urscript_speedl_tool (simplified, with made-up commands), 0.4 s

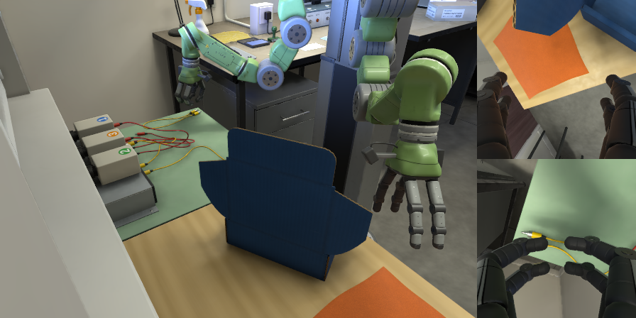R -198 547 1221, -11 99 3, -49 -3 -87, 19, tips 18 -17 130, 18 18 131, -18 17 130, -18 -17 131. L 290 443 451, -4 94 -34, -3 34 94, 126, tips 18 74 147, 18 -74 147, -18 -74 147, -18 74 147. Base. Camera 619, -1 55 83, 100 2 0

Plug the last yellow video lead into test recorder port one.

right: speedl(in_tool([0.033, -0.166, 0.084, 0.08, 0.20, 0.64]), a=5)
right: rq_move(218)
right: set_thumb([0.000, 0.000, 0.000])
right: set_index([0.000, 0.000, 0.000])
right: set_middle([0.000, 0.000, 0.000])
right: set_ring([0.000, 0.000, 0.000])
left: speedl(in_tool([0.000, 0.000, 0.000, 0.00, 0.00, 0.00]), a=5)
left: rq_move(0)
left: set_thumb([0.000, 0.000, 0.000])
left: set_index([0.000, 0.000, 0.000])
left: set_middle([0.000, 0.000, 0.000])
left: set_ring([0.000, 0.000, 0.000])
set_base([0.000, 0.000, 0.000])
